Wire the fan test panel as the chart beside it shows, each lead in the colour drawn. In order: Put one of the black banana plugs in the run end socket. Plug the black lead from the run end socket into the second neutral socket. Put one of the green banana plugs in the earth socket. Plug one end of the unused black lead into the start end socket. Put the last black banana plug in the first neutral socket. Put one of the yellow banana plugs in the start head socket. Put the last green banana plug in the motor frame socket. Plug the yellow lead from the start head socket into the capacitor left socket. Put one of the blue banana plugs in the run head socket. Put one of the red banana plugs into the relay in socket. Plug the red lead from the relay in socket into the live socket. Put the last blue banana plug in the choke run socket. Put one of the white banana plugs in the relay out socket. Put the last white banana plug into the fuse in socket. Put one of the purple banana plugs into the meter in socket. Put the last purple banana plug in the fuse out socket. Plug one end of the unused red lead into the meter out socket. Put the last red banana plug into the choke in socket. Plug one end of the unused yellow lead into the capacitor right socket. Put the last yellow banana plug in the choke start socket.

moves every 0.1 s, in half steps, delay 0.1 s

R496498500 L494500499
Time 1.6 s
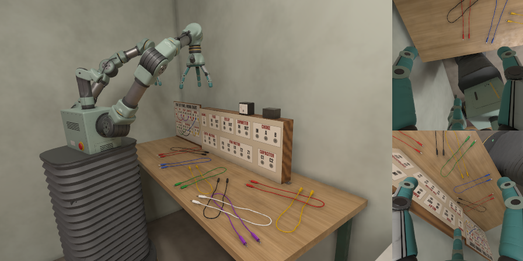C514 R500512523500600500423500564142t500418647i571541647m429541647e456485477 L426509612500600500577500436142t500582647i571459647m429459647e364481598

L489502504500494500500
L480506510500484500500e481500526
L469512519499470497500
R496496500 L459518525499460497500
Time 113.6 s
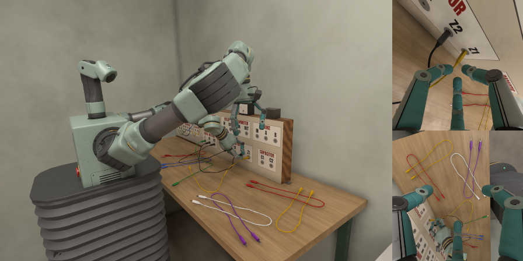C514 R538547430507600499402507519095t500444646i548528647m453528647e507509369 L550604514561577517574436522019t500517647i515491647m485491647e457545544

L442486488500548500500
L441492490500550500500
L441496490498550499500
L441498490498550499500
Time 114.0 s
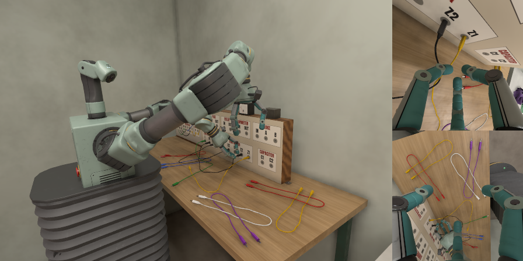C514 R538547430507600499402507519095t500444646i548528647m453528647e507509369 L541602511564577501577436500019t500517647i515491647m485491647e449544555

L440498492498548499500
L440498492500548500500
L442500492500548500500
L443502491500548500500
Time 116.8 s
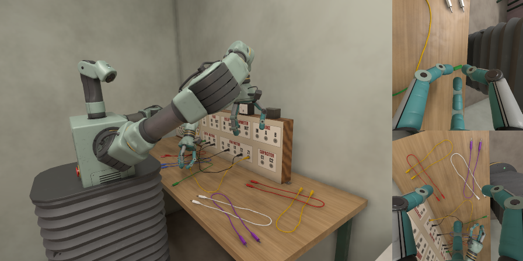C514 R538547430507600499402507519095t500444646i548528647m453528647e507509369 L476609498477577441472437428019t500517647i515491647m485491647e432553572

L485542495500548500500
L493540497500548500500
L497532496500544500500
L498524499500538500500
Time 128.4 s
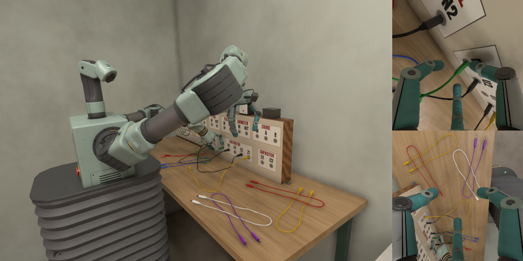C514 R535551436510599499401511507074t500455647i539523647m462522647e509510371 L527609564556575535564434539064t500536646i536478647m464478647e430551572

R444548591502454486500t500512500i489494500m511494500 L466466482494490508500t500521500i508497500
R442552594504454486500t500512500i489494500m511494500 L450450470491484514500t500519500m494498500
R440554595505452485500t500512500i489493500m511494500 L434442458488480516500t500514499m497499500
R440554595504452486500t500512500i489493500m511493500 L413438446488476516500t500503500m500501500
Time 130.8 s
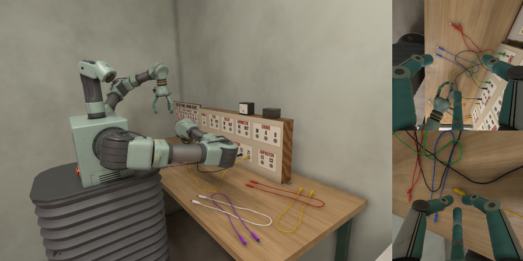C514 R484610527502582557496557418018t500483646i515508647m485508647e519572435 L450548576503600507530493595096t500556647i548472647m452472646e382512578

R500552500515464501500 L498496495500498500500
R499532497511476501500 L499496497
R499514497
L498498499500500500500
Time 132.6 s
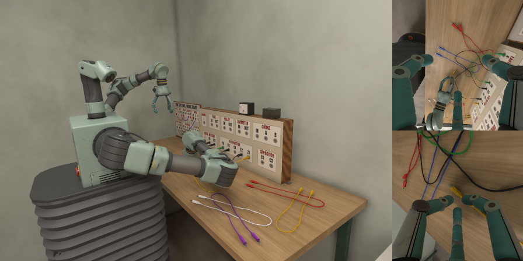C514 R484620529489578562512563423018t500483646i515508647m485508647e517587428 L450548575502600507529493595096t500556647i548472647m452472646e382512578

R497534521
R497534505
R499530497
R500522496
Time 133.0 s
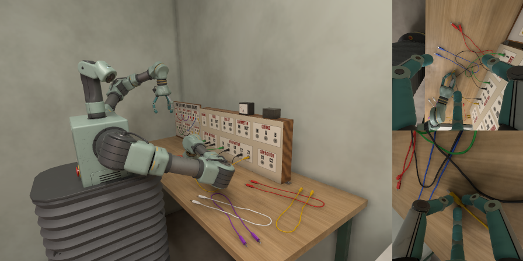C514 R484626533489578561514562423018t500483646i515508646m485508646e515590432 L450548576502600506529493595096t500556647i548472647m452472646e382512578

Ri500502501
Rm500504501
Ri500505502m499506502
Ri501507502
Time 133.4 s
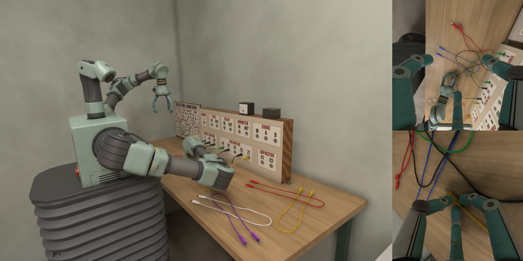C514 R484627533489578562514563424015t500483646i514504645m486504645e514591431 L450548575502600507529493595096t500556647i548472647m452472646e383512578

Ri502508503m498508503
Ri481493489m518494490
Ri481493488m519493488
Ri485494490m515494490
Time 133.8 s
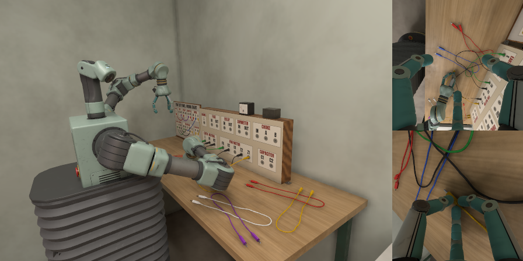C514 R484627533489578562514563423006t500483646i508502642m491502642e514592431 L450548575502600506529493595096t500556647i548472647m452472646e383512578

Ri489499495m511499495
Ri489499495
Ri490499495
Rm510500496
Ri490500495
Ri491500495m509500496
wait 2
R499490497
R499476497500502500500
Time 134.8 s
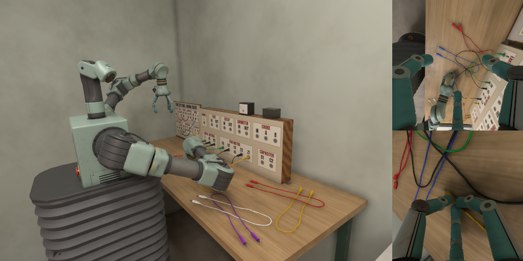C514 R484628533489578562514563423007t500482647i508500642m492500642e514592431 L450548575502600506529493595096t500556647i548472647m452472646e382512578

R498456499500510500500
R499436497500518500500i489498494e508468515
R506420492500528500500i487497492
R522412482500534500500i486496492
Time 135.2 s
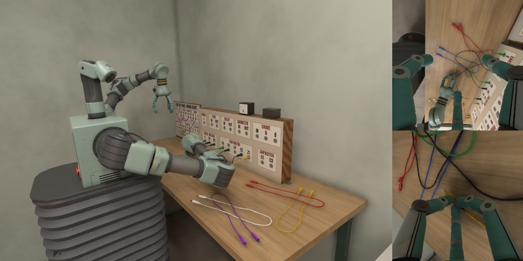C514 R484623533492578562511562423006t500482647i508501642m492501642e515589433 L450548575502600506529493595096t500556647i548472647m452472646e382512578

R550420464500538500500
R579438444498540499500
R601458430497540501500i487497492m510499495
R610470426497540501500
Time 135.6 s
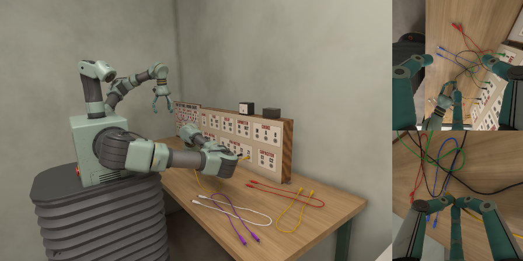C514 R491610529505578562495562422006t500482647i507500642m491501642e519579431 L450548575502600506529493595096t500556647i548472647m452472646e382512578

R613478425500540500500
R613480425500540500500e519484423
R614482423498540499500e514484427
R614482423498542499500e512484428
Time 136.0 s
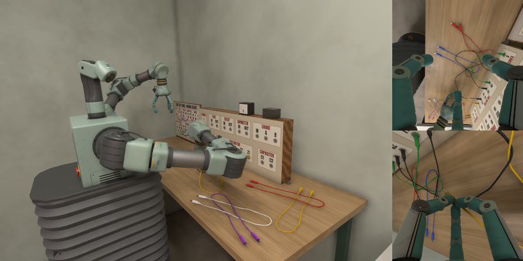C514 R509606516518579559477562425006t500482647i507500642m491501642e523574418 L450548575502600506529493595096t500556647i548472647m452472646e382512578

R615482424498542499500e509480434
R615484424500542500500e506484436
R614484426500540500500
R616486426500540500500
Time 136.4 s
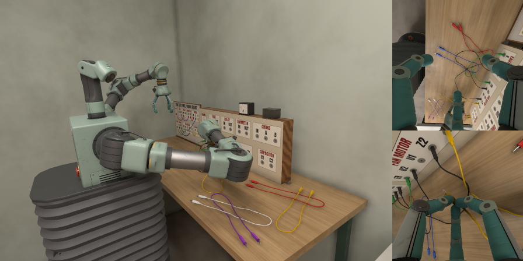C514 R529604504531579553460561432006t500482647i507500642m491501642e525571406 L450548575502600506529493595096t500556647i548472647m452472646e382512578

R617494434497540501500
R619502443497540501500
R604518467498540499500
R584530491500540500500
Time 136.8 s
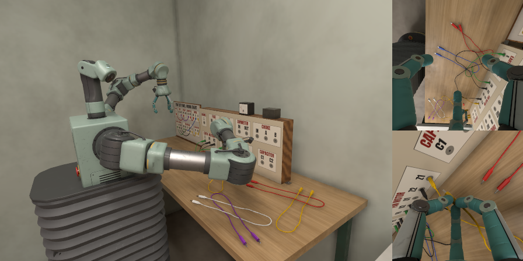C514 R549603493542580544445560442006t500482647i507500642m491501642e525569398 L450548575502600507529493595096t500556647i548472647m452472646e382512578

R557534509500538500500
R539530516500532500500
R521518512
R509508504500510500500
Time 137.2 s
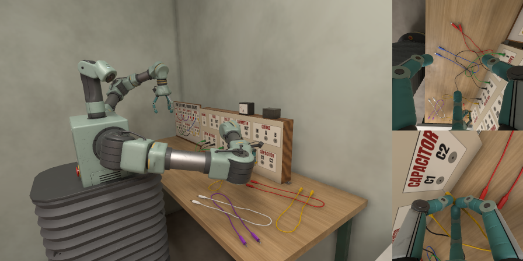C514 R561608492550580534434560455006t500482647i507500642m491501642e525571403 L450548575502600507529493595096t500556647i548472647m452472646e382512578

R501500498501504498500
hold
hold
hold
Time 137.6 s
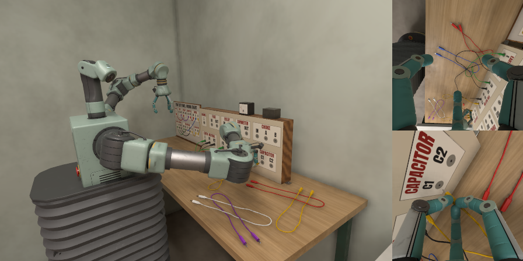C514 R562609493552580531432560458006t500482647i507500642m491501642e525571405 L450548575502600507529493595096t500556647i548472647m452472646e382512578

R504502502502504496500
R509504504503506493500
R513504506505506494500
R513502506
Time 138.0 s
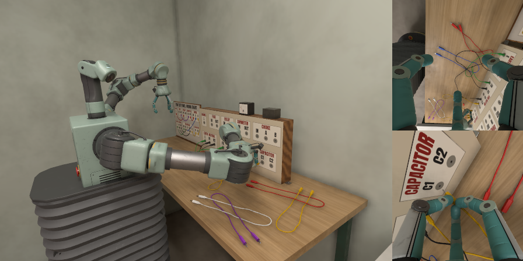C514 R563610493553579531432562460006t500482647i507500642m491501642e525572405 L450548575502600507529493595096t500556647i548472647m452472646e382512578

R513498506
R513498506
R513496506
R514494507
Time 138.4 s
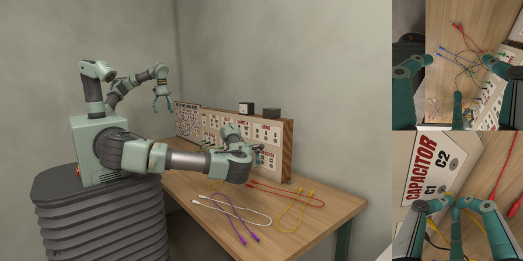C514 R565610495555577531433563462006t500482647i507500642m491501642e525573407 L450548575502600507529493595096t500556647i548472647m452472646e382512578

R516492508
R518492508
R520492509
R520492509
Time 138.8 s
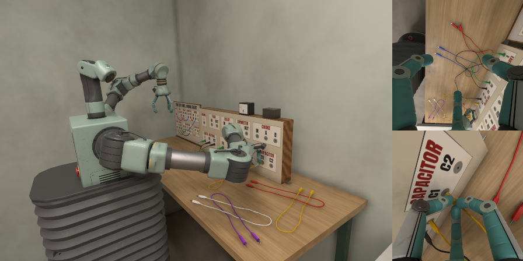C514 R567610496555577531433563462006t500483646i507502642m491502643e525572408 L450548575502600507529493595096t500556647i548472647m452472646e382512578

R521492508m511496494
R519492507
Ri488492491
R515496505m511493493
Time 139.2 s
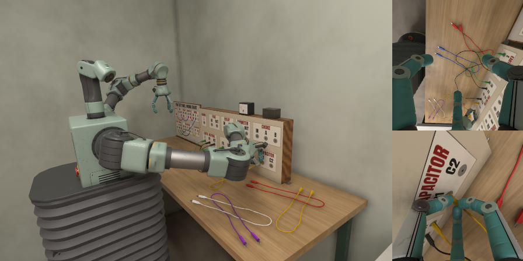C514 R569609497555578531432563462008t500483646i506505642m491505643e525572410 L450548575502600507529493595096t500556647i548472647m452472646e383512578

Ri488491491m511494494
hold
hold
R501500498
R492502494
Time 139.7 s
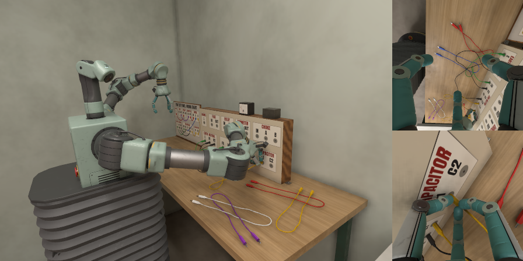C514 R570609497554578531432563461010t500483647i507507642m491507643e525572410 L450548575502600507529493595096t500556647i548472647m452472646e383512578

R492502494
R494500495
hold
hold
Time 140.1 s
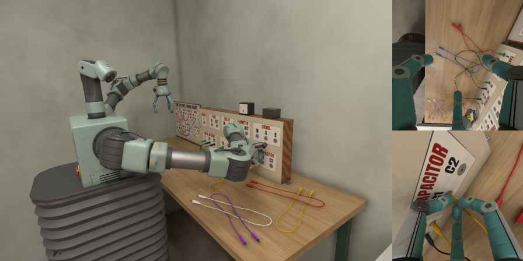C514 R569609497555578531433563462007t500483647i507503642m491503643e525572409 L451548575502600506529493595096t500556647i548472647m452472646e383512578

hold
hold
Rt500492500i517512505m485512504 L499508493503490499500t500493500i493504500m507504500
R497494496t500484500i528519505m474519504 L500518487507478499500t500489500i490506500m511506500
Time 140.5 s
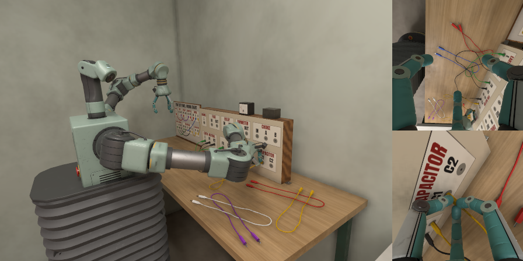C514 R569610497555577531433563462007t500483646i507502642m491502643e525572409 L450548575502600507529493595095t500555647i548472647m452472646e382512578

R494492495t500477500i540526503m463525502 L500532482510466498500t500490500i490506500m511506500
R488490492t500474500i530518501m472517500 L501540478512458499500t500489500i490506500m510506500
R480480486496506503500t500474500i519511500m481510500 L503548475513454500500t500489500i490506500m510506500
R470466479494512508500t500474500i508504500m492504500 L504552473513452500500t500488500i490506500m510506500
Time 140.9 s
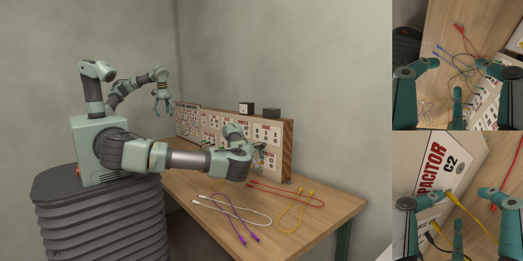C514 R567609496555577531433563462077t500462646i544526646m457526646e525572408 L450553573501599512510488599068t500542647i536479647m464479647e383514579

R454452472492518512500t500476499i503501500m497501500 L504556473513452500500t500488500i489506500m510506500
R438442462492520516500t500481499 L502558472513452500500t500488500i489506500m510506500e533518505
R418440453492522518500t500490499 L502558472514452502500t500488500i489506500m510506500
R406438442492524521500t500504501 L501556470514452502500t500489500i489506500m511506500
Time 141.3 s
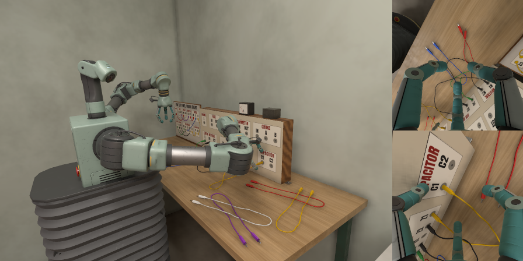C514 R560602491552582523425557466101t500435645i548528647m452528646e526566408 L451563569497598520484480597039t500527647i524486647m476486647e387518580

R401440434492524521500t500509501 L503556470514452504500t500492497i489506496m510506496
R404440426492524521500t500509501 L502556472514452504500t500497500i497502500m502501500
R417434417492524521500 L504558473513452506500t500493497i492505496m508505496
R434426409492524523500 L504558473512452508500t500484492i481511488m520511488
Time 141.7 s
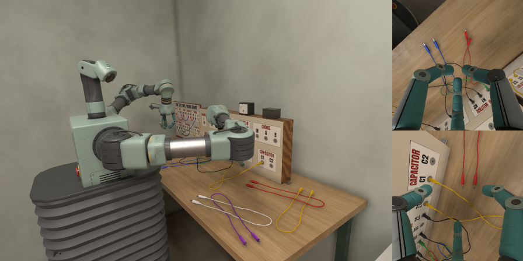C514 R544593481545588514416548475096t500443646i548528646m452528646e527553404 L451573565488596526459472587019t500518646i515491646m485491645e394521581

R457416403493526523500 L504558473510450507500t500498499i496502499m503502499
R474410400494526522500 L504558473510450507500t500493497i490506495m509505495
R488408399496526522500 L504558473509452509500t500508505i509494506m491495506
R495406398496524522500 L504558473511452510500
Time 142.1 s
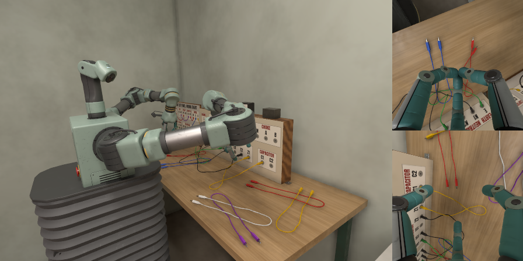C514 R537580465536593506408537486095t500444647i548528646m452528646e525538395 L452583561477594526438465570000t500509642i506497642m493497642e403526580

R501406399496524522500 L503558475510452511500
R505406401499524522500 L503558475508452511500
R505406401499524522500 L503558475507452512500m499499500
R506408403499524522500 L503558475506452511500
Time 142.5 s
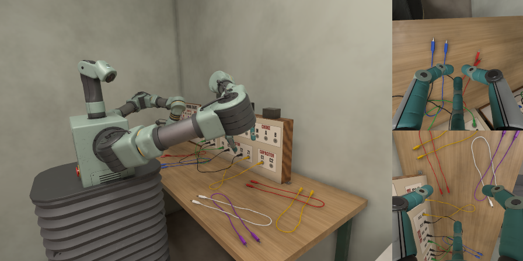C514 R537565449525597500403525499095t500444647i548528646m452528646e520526382 L452592557464590523424457549018t500517647i515491647m485492647e412532579

R504416411501524522500 L502558477506452511500
R503426422501524521500e461450460 L502558477506452511500
R501442441502520519500e464450472 L501560478505452513500
R501454456502518514500e462444482 L503560479503452512500
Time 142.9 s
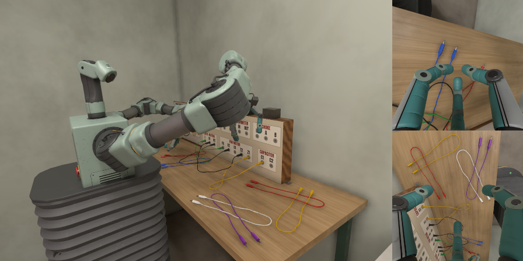C514 R538552434512599499402512512095t500444647i548528646m452528646e513517372 L453602552452587515417450525018t500517647i515491647m485492646e419542578

R499472473500512509500e473456492 L502560481502452514500
R500484487 L501558483500452513500
R497492496499502502500 L499554488500452513500
L499548493499452513500
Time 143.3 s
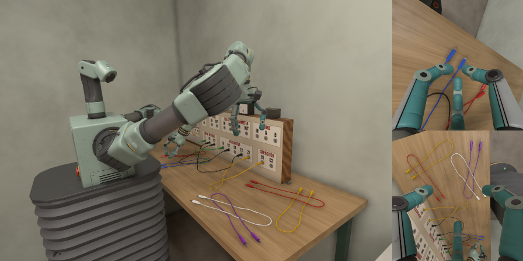C514 R538548430507600498402507519095t500444647i548528646m452528646e508510369 L453612549443582501418443502018t500517647i515491647m485492646e423552577

L499538497499456511500
L497528501498464510500
L497516501499476506500
hold
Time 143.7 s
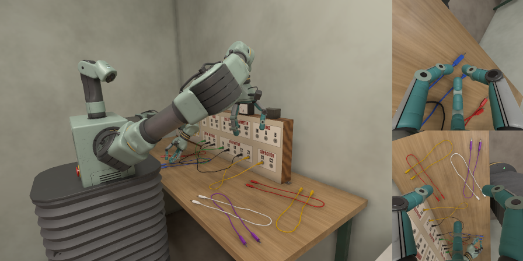C514 R538548430506600498402507519095t500444647i548528646m452528646e508509369 L453618548439578486424438483018t500517647i515491647m485492646e423561577

hold
R498498499
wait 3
L497498501
R495498502 L496498503
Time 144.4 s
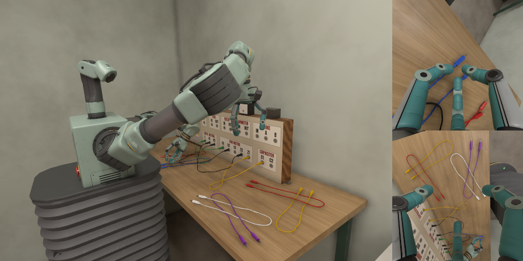C514 R538548430506600498402507519095t500444647i548528646m452528646e508510369 L453619548439578484425437480018t500517647i515491647m485492646e422562577

hold
L496498503
hold
R497496501
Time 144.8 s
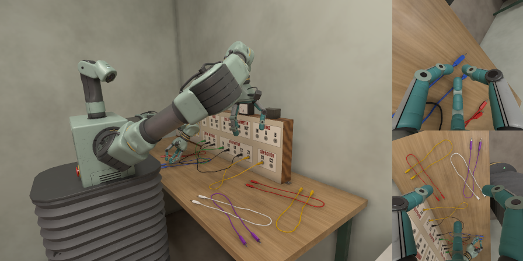C514 R538548430506600498402507519095t500444647i548528646m452528646e508510369 L453619549439578484425437481018t500517647i515491647m485492646e422562577

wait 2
L477510492
L463522485500498500500
L462532487
L476534491
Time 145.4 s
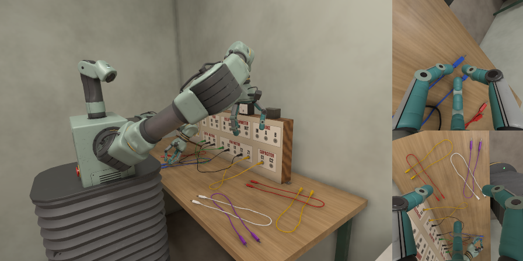C514 R538548430506600498402507519095t500444647i548528646m452528646e508509369 L451621548439578484425437480018t500517647i515491647m485492646e420564578

L488534497
L496532498
L498522499
Lm500498501
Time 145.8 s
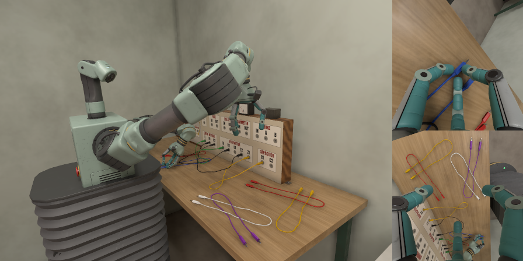C514 R538548430506600498402507519095t500444647i548528646m452528646e508509369 L448626547439578484425437480017t500517647i514494646m485493646e418568578

hold
Li502494502
Li503493503m499493503
Li503492503
Li481506490m519506490
Li481507488m520506488
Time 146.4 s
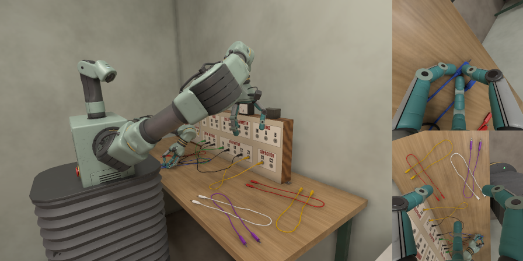C514 R538548430506600498402507519095t500444647i548528646m452528646e508509369 L449627547439578484425437480015t500517647i514497645m486497645e418569578

Li484506490m515505491
Li489501494m511501494
Lt500498499
Li490501495m510501495
hold
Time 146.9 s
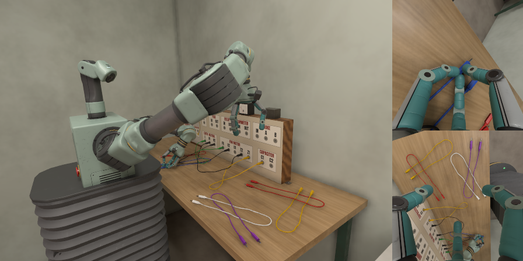C514 R538548430506600498402507519095t500444647i548528646m452528646e508509369 L448628547439578484425437480007t500518647i508500642m492500642e418569578

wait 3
L496496500
L496490500500502500500
L496480498500512500500
L498468499500522500500
L499458497500534500500
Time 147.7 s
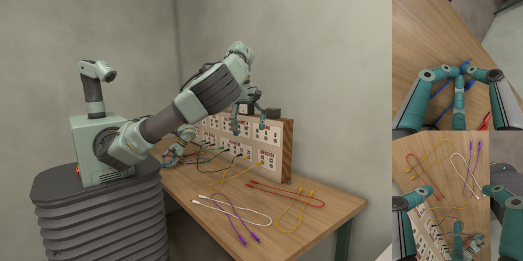C514 R538548430506600498402507519095t500444647i548528646m452528646e508509369 L448626547439578486424437482007t500518647i508500642m492500642e418569578

L499450497500542500500
L500442496500546500500
L503436495500548500500
L514440493498548499500
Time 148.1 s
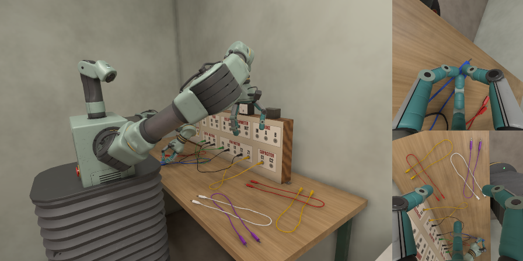C514 R538548430506600498402507519095t500444647i548528646m452528646e508509369 L448618547437578500422437500006t500518647i508499642m492500642e422560577

L529448489498550499500
L544460487500550500500
L553470485500550500500e565442451
L560478486501548498500e565448447
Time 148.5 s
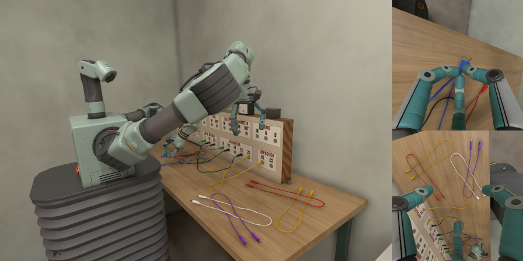C514 R538548430507600498402507519095t500444647i548528646m452528646e508509369 L454610546440578517425437522006t500518647i508499642m492500642e430549573

L560482484501548498500
L560484486501548498500
L560486486499550497500
L560488486498550499500
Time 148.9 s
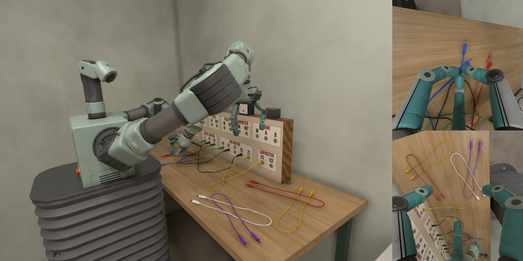C514 R538548430506600498402507519095t500444647i548528646m452528646e508509369 L464608544447578533434438542006t500518647i508499642m492500642e439541564

L560490486498550499500
L560490486500548500500
L560490486501548498500
L560492486501548498500
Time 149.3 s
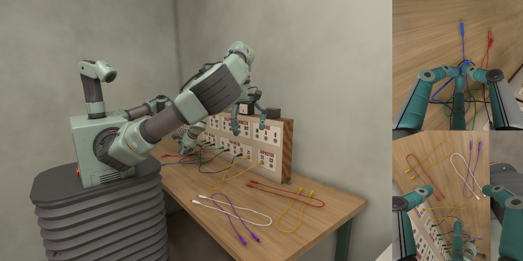C514 R538548430506600498402507519095t500444647i548528646m452528646e508509369 L475606542459579546448438559006t500518647i508499642m492500642e446536557

L560492486499550497500
L560490486499550497500
L560490486498550499500
L559490488500550500500
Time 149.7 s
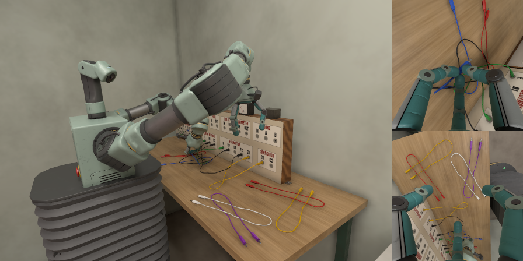C514 R538548430506600498402507519095t500444647i548528646m452528646e508509369 L486605539474579555466439571006t500518647i508499642m492500642e451533550

L559490488500550500500
L559490488501548498500
L559490488499548497500
L559490488499548497500
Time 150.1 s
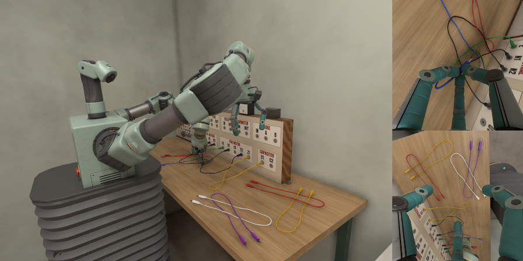C514 R538548430506600498402507519095t500444647i548528646m452528646e508509369 L496604537490579561487439578006t500518647i508499642m492500642e453531546

L559490488498550499500
L561492489500550500500
L561492489500550500500
L560492490500550500500
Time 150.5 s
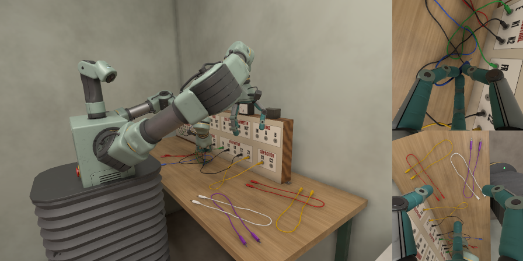C514 R538548430506600498402507519095t500444647i548528646m452528646e508509369 L507603536507579561509439579006t500518647i508499642m492500642e454530544

L560494490498550499500
L559496492498550499500
L560498495498548499500
L558500499501548498500
